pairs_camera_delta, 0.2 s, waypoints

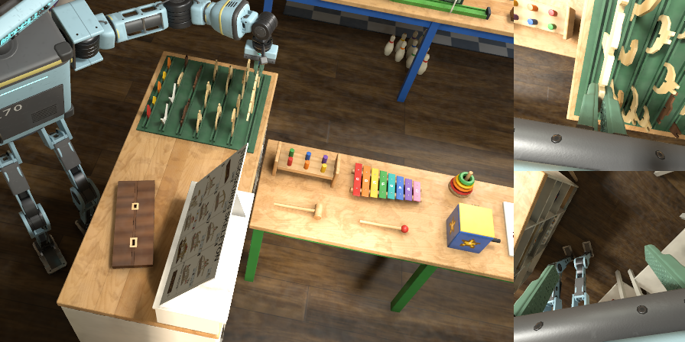R -789 121 1297, -9 58 81, -79 45 -42, 110. L 4 -356 1909, -10 58 81, -98 -20 2, 5. Base. Camera 1567, 9 -58 -81

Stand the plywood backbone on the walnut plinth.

R: position x=+0 y=+0 z=+0 | L: position x=-14 y=-4 z=-54 rotation rx=+0.1 ry=-0.6 rz=-0.8 grip=-5 | base forward=+0 left=+0 turn_left=+0.0
